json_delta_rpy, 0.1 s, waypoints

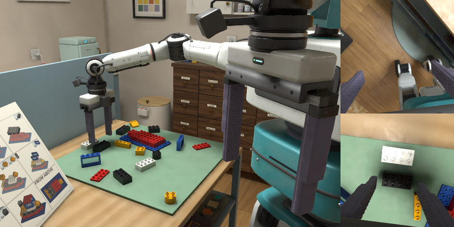R 397 -629 903, 0 0 -100, -83 -56 0, 77. L 339 155 1145, 0 0 -100, 0 -100 0, 128. Base. Camera 599 431 1354, -39 -86 -33, -91 42 0

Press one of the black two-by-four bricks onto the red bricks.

{"right": {"position": {"x": -0.6, "y": 0.0, "z": 0.5}, "rotation": {"roll": -0.1, "pitch": -0.2, "yaw": 0.0}}, "left": {"position": {"x": -0.5, "y": -0.2, "z": -0.3}}}
